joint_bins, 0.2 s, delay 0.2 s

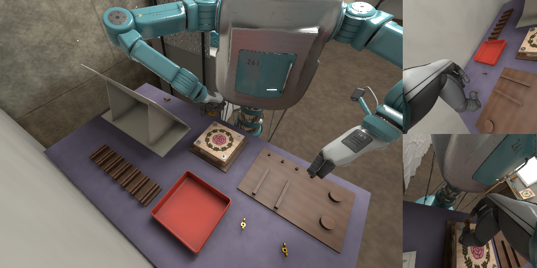R joints 104 58 -121 130 114 -51 -71, 271 -169 97, -1 -1 -100, -58 81 0, 19, tips 17 23 106, 17 69 108, 6 44 63. L joints 88 48 -72 103 83 -65 5, 534 161 224, 0 0 -100, -67 74 0, 17, tips 17 -25 106, 17 -69 108, 6 -44 74. Torso joints 301. Base. Camera 830 -54 656, -61 -18 -77, -25 97 -3

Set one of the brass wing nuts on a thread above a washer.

125 125 127 125 126 130 126 11 128 128 128 128 128 128 128 128 128 128 128 128 127 128 128 127 45 128 128 128 128 128 128 128 128 128 128 128 128 128
